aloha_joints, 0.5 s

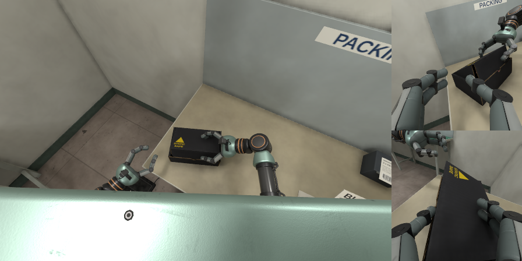R joints -10 -2 98 57 -80 -10, 392 -28 914, 16 84 -52, 98 -6 19, 77, tips 0 -48 145, 12 45 146, -12 48 146. L joints -38 20 96 142 -45 -64, 345 199 944, 78 -62 -3, -60 -73 -33, 33, tips 0 26 146, 12 -25 147, -12 -25 147. Torso joints 851. Base. Head 2 62. Camera 113 3 1593, 47 1 -88, 3 -100 0
[-0.658, 0.343, 1.679, 2.484, -0.787, -1.122, 0.26, 0.000, 0.026, 0.146, 0.012, -0.025, 0.147, -0.012, -0.025, 0.147, -0.179, -0.041, 1.704, 0.986, -1.394, -0.174, 0.61, 0.000, -0.048, 0.145, 0.012, 0.045, 0.146, -0.012, 0.048, 0.146, 0.851, 0.000, 0.000, 0.000, 0.032, 1.084]

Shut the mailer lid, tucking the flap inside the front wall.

[-0.658, 0.343, 1.680, 2.483, -0.786, -1.120, 0.27, 0.000, 0.026, 0.146, 0.012, -0.025, 0.147, -0.012, -0.025, 0.146, -0.205, -0.046, 1.696, 0.985, -1.351, -0.246, 0.49, 0.000, -0.044, 0.145, 0.012, 0.044, 0.146, -0.012, 0.044, 0.147, 0.851, 0.000, 0.000, 0.000, 0.032, 1.083]
